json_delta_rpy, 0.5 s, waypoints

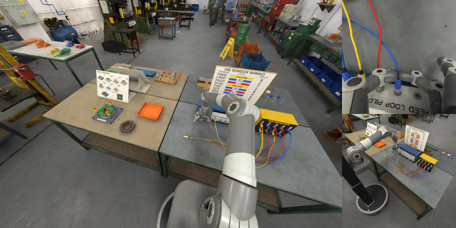R 752 66 51, 2 -17 -98, 2 98 -17, 1, tips 0 -15 158, 30 94 176, 0 9 160, -30 95 176. Base. Camera 15 179 889, 64 19 -74, 29 -96 0

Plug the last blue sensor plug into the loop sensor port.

{"arm": {"position": {"x": 12.6, "y": 1.6, "z": 2.9}, "rotation": {"roll": 0.0, "pitch": -0.2, "yaw": 0.1}, "thumb": {"thumb_x": 0.0, "thumb_y": 9.2, "thumb_z": -5.0}, "index": {"index_x": 0.0, "index_y": 0.1, "index_z": -0.7}, "middle": {"middle_x": 0.0, "middle_y": -14.2, "middle_z": -9.0}, "ring": {"ring_x": 0.0, "ring_y": -0.7, "ring_z": 0.6}}, "base": {"forward": 0.1, "left": 0.0, "turn_left": 0.0}}
